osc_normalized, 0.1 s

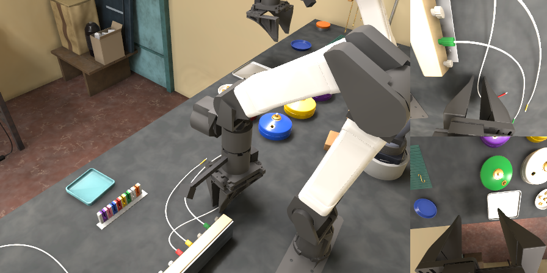R 399 -291 119, -9 5 -100, 4 100 4, 75. L 259 320 12, -3 2 -100, 94 -35 -3, 19. Camera 14 746 625, 41 -64 -65, -84 -54 0

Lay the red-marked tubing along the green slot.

[0.000, 0.000, 0.000, 0.000, 0.000, 0.000, -1.00, 0.005, -0.001, 0.000, -0.001, -0.005, -0.002, 0.61]
